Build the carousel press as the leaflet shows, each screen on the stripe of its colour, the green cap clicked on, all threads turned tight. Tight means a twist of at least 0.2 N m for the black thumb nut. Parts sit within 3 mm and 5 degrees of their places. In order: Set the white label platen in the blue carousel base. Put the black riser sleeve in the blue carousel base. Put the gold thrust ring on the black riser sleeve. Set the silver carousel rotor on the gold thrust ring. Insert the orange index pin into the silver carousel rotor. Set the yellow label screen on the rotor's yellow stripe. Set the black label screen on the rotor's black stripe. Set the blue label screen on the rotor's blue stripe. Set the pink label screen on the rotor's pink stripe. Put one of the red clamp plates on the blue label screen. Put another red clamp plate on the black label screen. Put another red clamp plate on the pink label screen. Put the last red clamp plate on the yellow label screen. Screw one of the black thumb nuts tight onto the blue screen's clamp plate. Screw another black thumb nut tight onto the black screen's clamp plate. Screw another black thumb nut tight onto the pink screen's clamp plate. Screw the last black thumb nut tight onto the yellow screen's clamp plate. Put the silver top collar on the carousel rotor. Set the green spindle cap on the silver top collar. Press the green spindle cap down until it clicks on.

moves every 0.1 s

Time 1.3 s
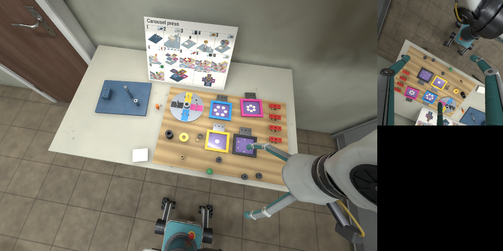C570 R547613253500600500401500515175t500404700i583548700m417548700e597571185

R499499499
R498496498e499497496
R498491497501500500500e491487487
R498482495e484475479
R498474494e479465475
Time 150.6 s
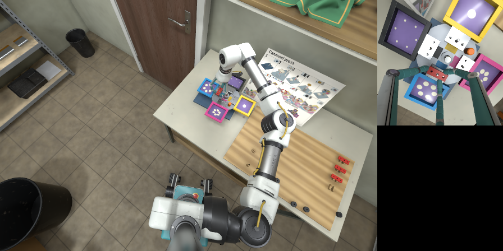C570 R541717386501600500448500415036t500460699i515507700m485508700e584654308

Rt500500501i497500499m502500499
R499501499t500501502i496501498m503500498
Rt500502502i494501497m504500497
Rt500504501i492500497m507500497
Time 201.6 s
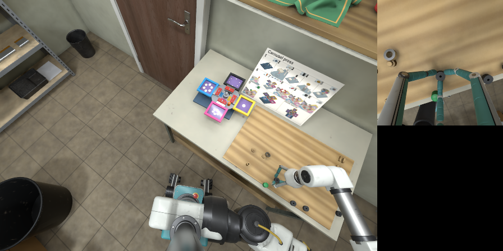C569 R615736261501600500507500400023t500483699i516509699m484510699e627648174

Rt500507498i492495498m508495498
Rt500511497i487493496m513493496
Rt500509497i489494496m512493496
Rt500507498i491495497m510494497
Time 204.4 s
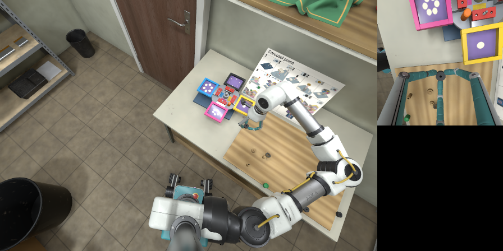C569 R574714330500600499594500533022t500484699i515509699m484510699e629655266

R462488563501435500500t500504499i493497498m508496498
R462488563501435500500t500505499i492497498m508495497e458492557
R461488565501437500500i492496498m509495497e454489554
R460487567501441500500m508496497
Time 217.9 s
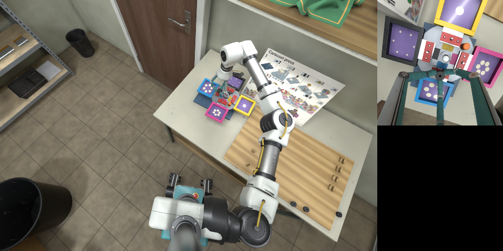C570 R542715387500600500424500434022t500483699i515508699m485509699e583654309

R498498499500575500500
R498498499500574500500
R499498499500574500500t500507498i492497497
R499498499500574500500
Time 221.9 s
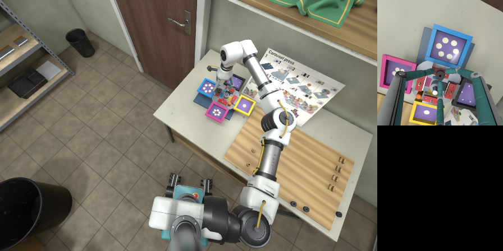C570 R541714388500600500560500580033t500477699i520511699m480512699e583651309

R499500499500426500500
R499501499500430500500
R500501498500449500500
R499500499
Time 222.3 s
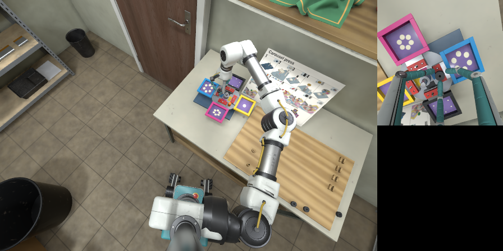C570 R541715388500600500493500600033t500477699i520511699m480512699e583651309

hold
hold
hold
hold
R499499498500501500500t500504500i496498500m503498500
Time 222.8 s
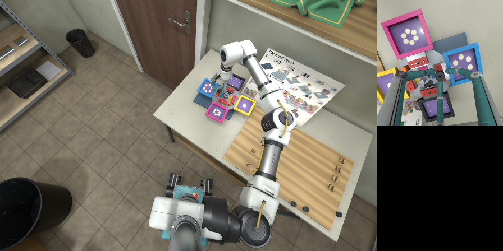C570 R542715388500600500477500597033t500477699i520511699m480512699e583651309

R499499498500502500500
R499499499500504500500t500504500i496498500
R499498499500508500500m502498500
R499498499500527500500t500508498i489494497m511494497
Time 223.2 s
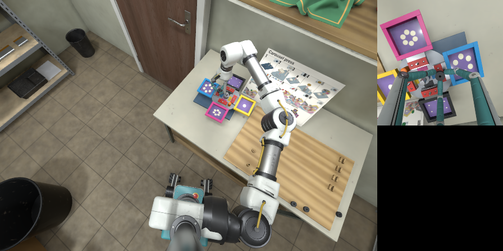C570 R542715388500600500481500598025t500481699i516509699m483510699e583651309

R499498499501548500500t500511496i486492495m513492495
R499499499501564500500t500509497i488494496m512493496
R499499499501571500500t500506498i490496497m509493497
R499498499500573500500i490497497m508493497
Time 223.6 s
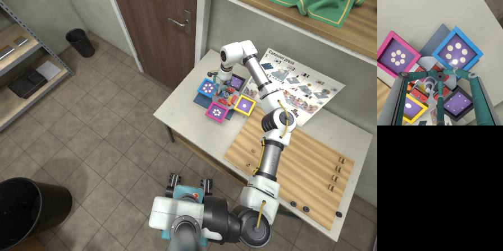C570 R542715388500600500541500591021t500484698i515507699m485510699e583652309

R499498499500574500500t500505499i491498497m507493497
R499498498500574500500
R499498498500574500500m507494497
R499498498500574500500t500504499m506494498
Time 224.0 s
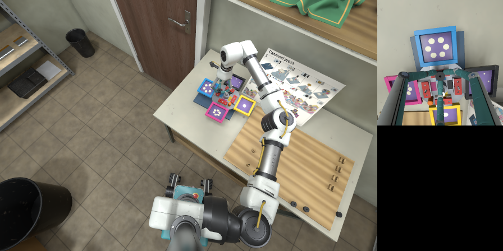C570 R542715388500600500595500530021t500483699i515508699m485509699e583652308

R499499498500575500500
R498498498500575499500t500505498i490497497m507493497
R498498498500574499500t500506498i489497497m508493497e496506502
R498498498500574500500t500507498i488497496
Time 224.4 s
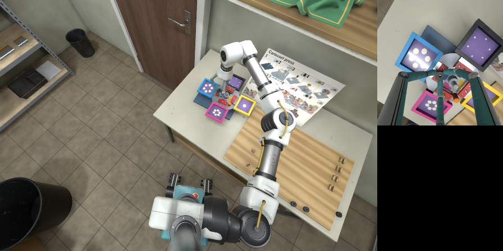C570 R542715387500600500586500449021t500483699i515508699m485509699e583652309

R498498498500574500500t500508498i487497496m509492496
R498498498501574500500m510492496
R498498499500574500500
R498498499500574499500t500507498
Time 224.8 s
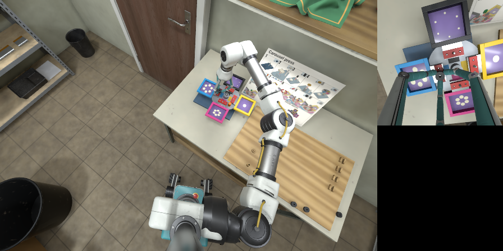C570 R542715387500600500529500404021t500483699i515508699m485509699e583654308

R498498499500574500500
R498498499500574499500i488497496m509493496
R498498499501574500500
R498498499501574500500
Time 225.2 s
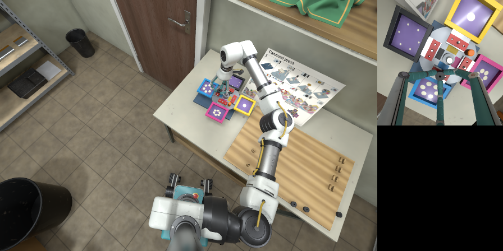C570 R542715387500600500440500420021t500483699i515508699m485509699e582654309

R498498499501574500500
R498498499500574500500
R498498500500574500500
R498498500500574500500
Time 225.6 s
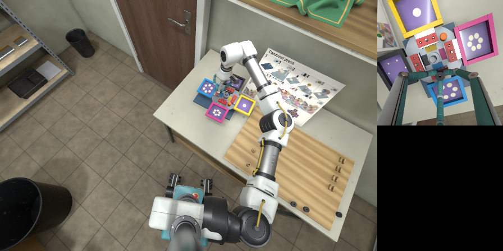C570 R541715387500600500400500492021t500483699i514508699m485509699e582655309

R498498500500575500500
R499498499500575500500i487497496m510492496
R499498499500571500500
R499498499501551500500
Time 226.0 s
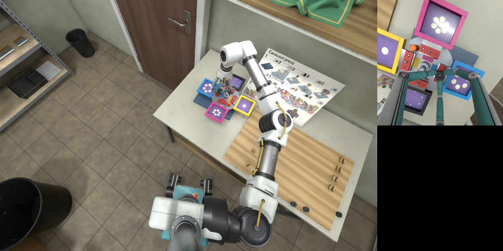C570 R541715387500600500421500561021t500483699i514508699m485509699e582656309

hold
hold
hold
hold
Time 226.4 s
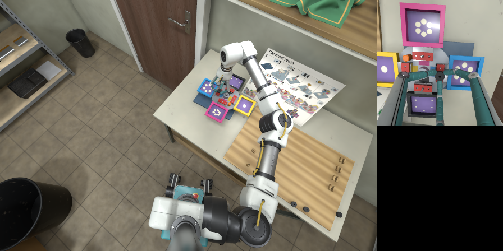C570 R541715387500600500446500584021t500483699i514508699m484508699e583656309

Ri489496496m511493496
R499497499500498499500t500504499i494498498m506497498
R499496499500494499500t500499500i499500500m500499500
R499496499500480500500i501500500m499500500
R499496499500460500500t500499500i501501500m499501500
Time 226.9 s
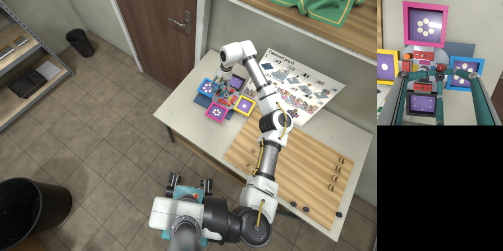C570 R541715387500600500440500580024t500482699i515509699m483509699e583656309

R499497499499442500500t500498500i502501500m499501500
R499498499500431500500i502501500m498501500
R498499499500427500500t500498500
R499499499500426500500i502501500m499501500
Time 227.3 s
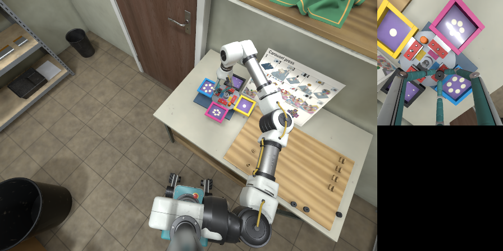C570 R542714387500600500402500522028t500480699i517510699m481510699e583655309

R499499499500426500500t500498500i502501500
R499499499500426500500i502501500m500501500
R499499499500426500500
R499498498500427500500
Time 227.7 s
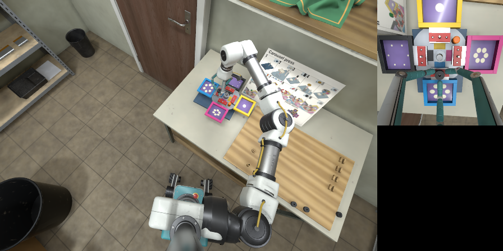C570 R542715387500600500413500451031t500478699i519511699m481511699e583654309

R499498498500427500500i501500500
R499499499500426500500
R499499499500426500500
R499499499500426500500
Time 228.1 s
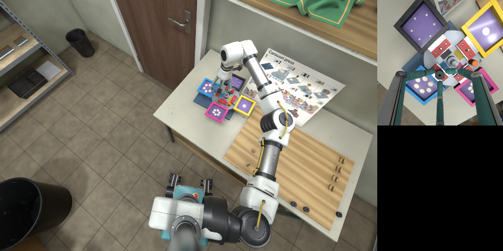C570 R542715387500600500488500401032t500478699i520511699m481511699e583653309

R499498499500426500500
R499498499500426500500
R499498499500426500500
R499499499500426500500
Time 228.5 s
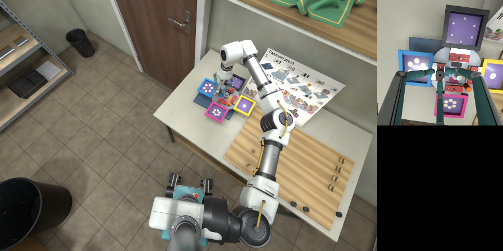C570 R542714387500600499558499419032t500478699i520511699m481511699e583652309

R499499499500426500500
R499499499500426500500
R499499499500426500500
R499499499500426500500
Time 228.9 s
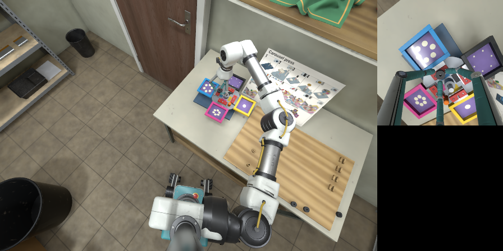C570 R542714387501600500600499499032t500478699i520511699m481511699e583652309

R499499499500426500500
R499498499500426500500
R499498499500426500500
R498499499499426500500
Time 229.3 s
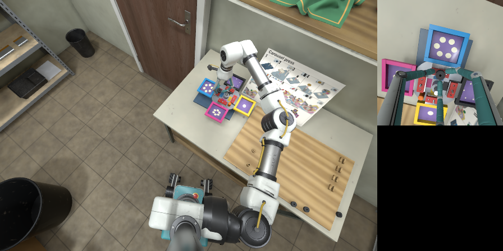C570 R542714387501600500567499574032t500478699i520511699m481511699e583651309

R498500498499426500500
R498501499499426500500
R499501499500439500500
R500500499500461500500
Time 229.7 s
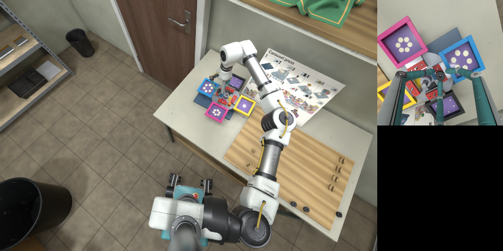C570 R541715387500600500492500600032t500478699i520511699m481511699e583651309

hold
hold
hold
hold
R498499499500501500500t500502500i498499500m502499500
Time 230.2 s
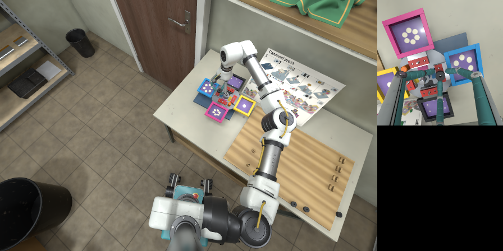C570 R542715387500600500476500597032t500478699i520511699m481511699e583651309

R498499499500502500500t500504500i496498500m504498500
R499499499500504500500
R499499499500509500500t500499500i499500500m501500500
R499499498500527500500t500504499i494496498m507496498
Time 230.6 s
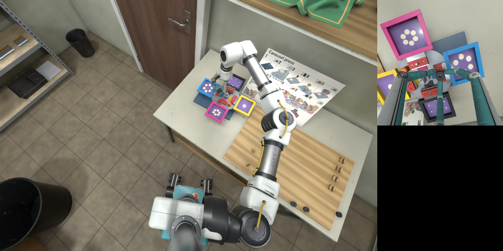C570 R542715387500600500483500599026t500480699i516509699m483510699e583651309

R499499498500548500500t500511496i485492494m516491494
R499499498500564500500t500518493i477487490m524485489
R499498499501571500500t500509497i486493495m514490494
R498498499501574499500
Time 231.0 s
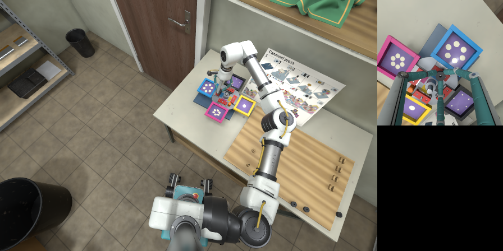C570 R542715387500600500550500587021t500484698i515507698m486510698e583652308

R498498499500574499500i484493495
R498498499500574500500t500509497i484493494
R499498499500574500500
R499498498501574500500
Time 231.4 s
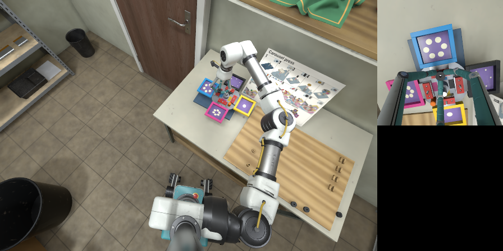C570 R542715387500600500595500531021t500484698i515508698m486510698e583652309

R499498498501575500500
R499498498501575500500
R499498498500574500500t500510497i482493493m515489494
R499498498500574500500t500513496i479492492m517488493
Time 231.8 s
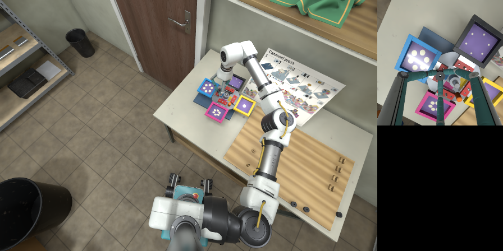C570 R542715387500600500580500440021t500483698i515507698m486509698e583652308

R499498499500574500500t500515495i477490491m520487492
R499498499500574499500t500516495i476490490m521487491
R499498498500574499500e496506502
R498498498500574500500t500509497i484495494m513492495
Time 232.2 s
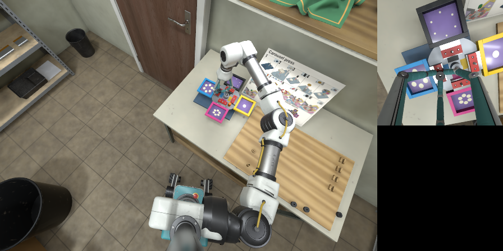C570 R542715387500600500509500400020t500483698i515507698m486509698e583653308

R499498498500575500500
R499497498500575500500t500510497i483494494
R499498498500574499500
R498498498500574499500m515492494
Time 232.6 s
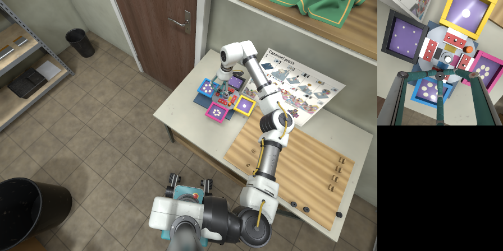C570 R542715387500600500432500427021t500483698i515507698m485509698e583654308

R498498498500574500500
R498498499501574500500t500513496i481493493m518490493
R499497499501574500500t500515495i479491492m520489492
R499497499500574500500t500517494i476490490m522487490
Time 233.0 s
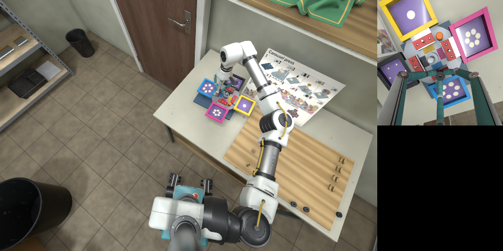C570 R542715387500600500400500502020t500483698i515507698m486509698e583655309

R499497499500574500500t500510497i484494494m514492494
R498497499500575500500
R498497499500571500500
R498497499500551500500m515491494
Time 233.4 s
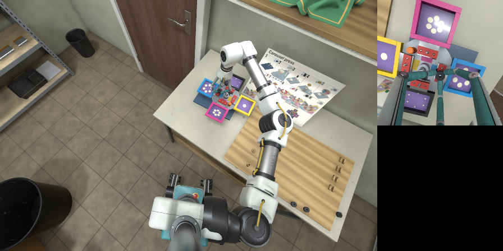C570 R541715387500600500434500575021t500483698i515508698m485509698e582656309

R499498499500528500500
hold
hold
hold
hold
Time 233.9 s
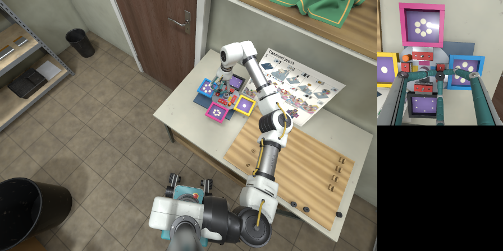C570 R541715387500600500446500584021t500483698i515508698m485509698e582656309

R499496499500496499500t500505499i492497498m508496498
R499496499500489499500t500499500i500500501m500500501
R498496499500470500500i501500500m499500500
R499496499500450500500t500499499i501501499m499501499
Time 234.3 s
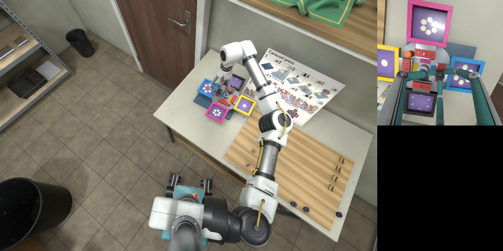C570 R542715387500600500436501577024t500481698i516508699m483509700e582656309

R499497499500435500500t500499500
R500498500500429500500
R499499500500427500500
R499499499500427500500
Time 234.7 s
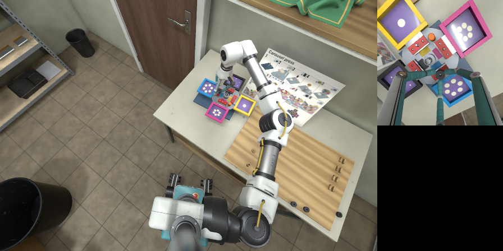C570 R542715388500600500401500512026t500480698i517509698m483510698e582655309

R499499499500426500500t500501500
R500499499500426500500i500499500
R499499499500426500500
R499499499500426500500
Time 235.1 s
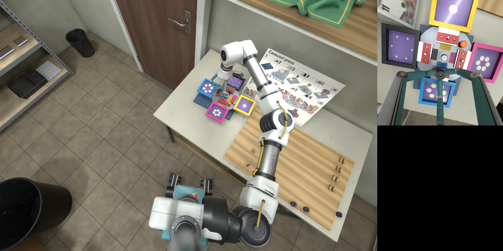C570 R542715388500600500425500434026t500481698i517510698m483510698e583654309

R499499499500426500500
R499499499500426500500
R499499499500426500500
R498498499500426500500i501500500m499501500
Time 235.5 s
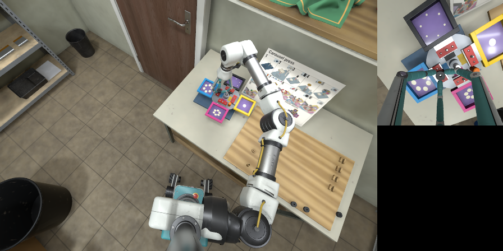C570 R542715388500600500499500400026t500481698i517509698m483510698e583653309

R499498499500426500500
R499498499500426500500
R499499499500426500500t500498501i501501501m499500501
R499498499500427500500
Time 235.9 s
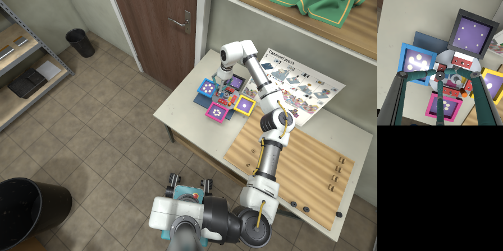C570 R542715388500600500574500432028t500481698i518509698m482511699e583652309

R499498499500427500500t500498501i501501501
R499498499500426500500t500498500i501501500m499500500
R499499499500426500500t500498500
R499499499500426500500
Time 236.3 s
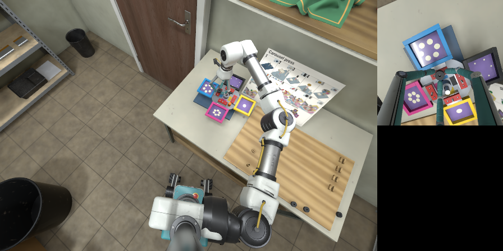C570 R542715388500600500598500520032t500478699i520511699m481511699e583652309

R499499499500426500500
R499499498500426500500
R499499498500426500500
R499499498499426500500
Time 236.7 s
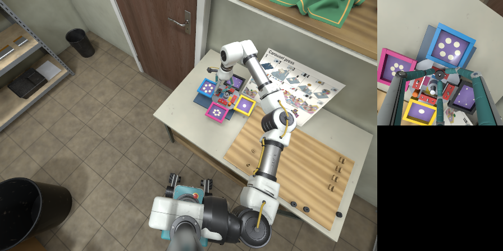C570 R542715388500600500551500586032t500477699i520511699m481511699e583651309

R498500499499426500500
R498501499500430500500
R499501499500450500500
R499500499500472500500
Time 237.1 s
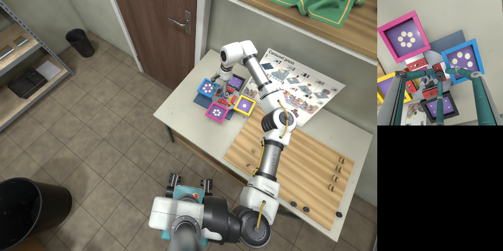C570 R542715388500600500482500598032t500477699i520511699m481511699e583651309

R499499499
hold
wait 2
Rt500504500i496498500m504498500
hold
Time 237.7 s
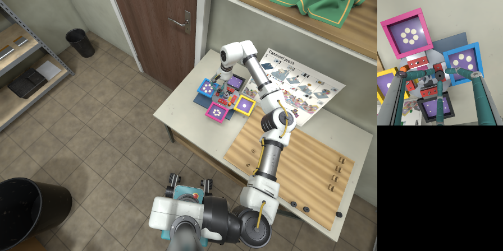C570 R542715388500600500477500597030t500478699i519510699m481510699e583651309

Rt500504500m504498500
Rt500499500i499500500m501500500
Rt500505499i493496498m507496498
Rt500508497i489494496m510494496
R499499499500504500500t500509497i489494496m511494496
R499498499500512500500t500510497i487493495m512493495
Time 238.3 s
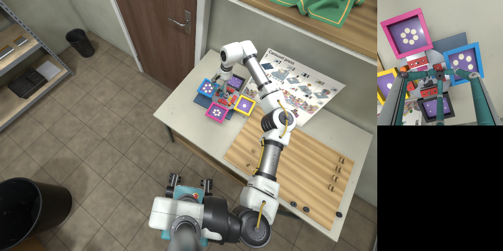C570 R542715388500600500477500597022t500482699i515509699m486508699e583651309

R499498499500527500500t500511496i485491494m515491494
R499498499500546499500i484491494
R499498499501560499500t500512496i483492494m514490494
R499498499501569499500
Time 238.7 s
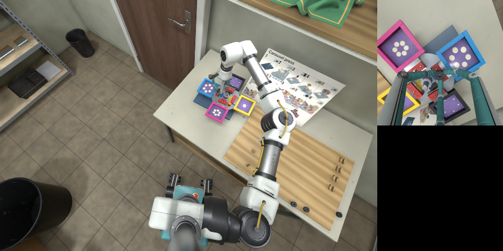C570 R542715388500600499511501599021t500483698i515508699m487509698e583651309

R499498499501572500500m514489494
R499498499500573500500i483491494
R499498499500573500500t500511497i485492495m513490495
R498498499500573500500
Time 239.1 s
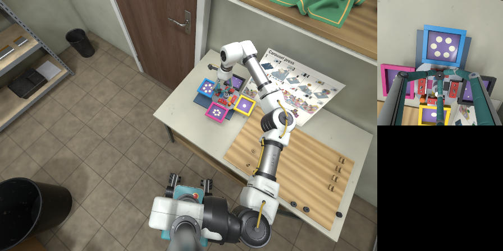C570 R542715388500600499585500552021t500483698i514508699m486508698e583652309

R498498499501573500500
R498498499501573500500
R498498499501573500500
R498498499500573500500t500512496i483490493m517489493
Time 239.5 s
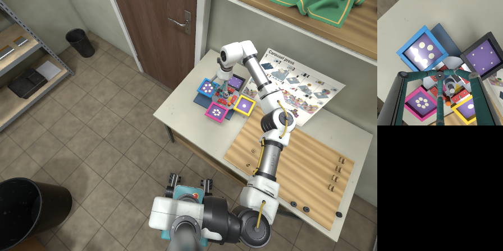C570 R542715388500600500596500472021t500483698i514509699m486509699e583652309

R498498499500573500500t500513496i481489492m518488492
R499498499500573500500t500515495i479488491m519486491
R499498499500573499500t500516494i477488490m519484490
R499498499500573499500t500516495m518484491
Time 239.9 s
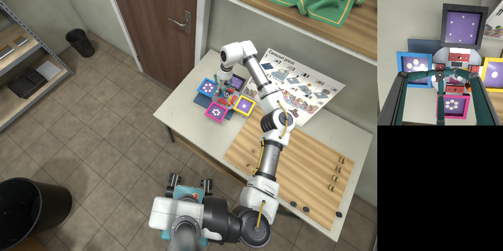C570 R542715387500600500545500411020t500483698i515507699m488509698e583653309

R499498499500574499500i476490490e497506501
R499498499501574500500
R499498499501574500500m515482492
R499498499500573500500i474493490
